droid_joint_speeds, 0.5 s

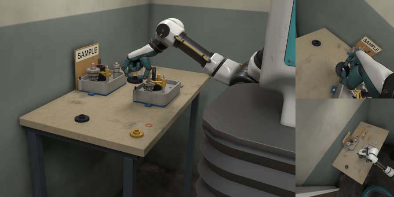R joints 23 24 98 33 -78 -3, 555 -329 906, 6 8 -99, 98 16 7, 8, tips 18 31 107, 19 62 109, 6 45 63, -10 43 56, -22 42 51. Torso joints 359. Base. Camera -8 624 1261, 44 -82 -36, -88 -48 4

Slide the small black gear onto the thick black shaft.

[0.11, 0.56, -0.30, 0.60, 0.33, -0.37, 1.00, 0.000, 0.000, 0.000, 0.000, 0.000, 0.000, 0.000, 0.000, 0.000, 0.000, 0.000, 0.000, 0.000, 0.000, 0.000, 0.000, 0.000, 0.000, 0.000]
